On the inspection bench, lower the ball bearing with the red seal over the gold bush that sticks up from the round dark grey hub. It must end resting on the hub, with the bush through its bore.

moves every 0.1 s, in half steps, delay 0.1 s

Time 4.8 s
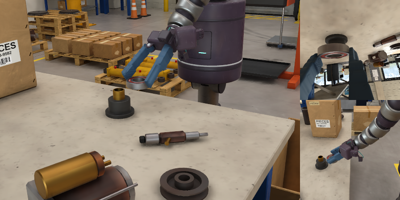C521 R493586526456561434583500444078e558488581

R445476453498486501500
R455500466498488501500
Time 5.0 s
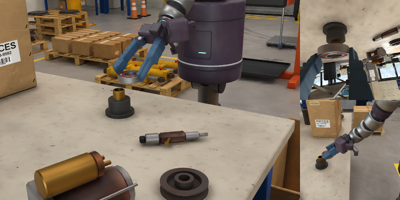C521 R486582520459561432586500449078e548485581

R474510480497490502500
R490512494
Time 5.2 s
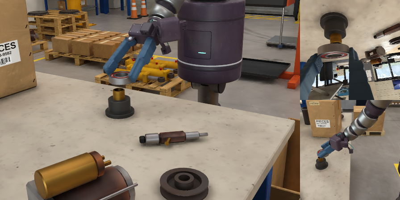C521 R482584517462561430588500453078e541487580

R500510500
R503506501
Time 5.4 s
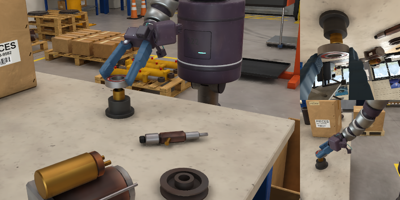C521 R481586516463560429589500454078e541489580

hold
hold
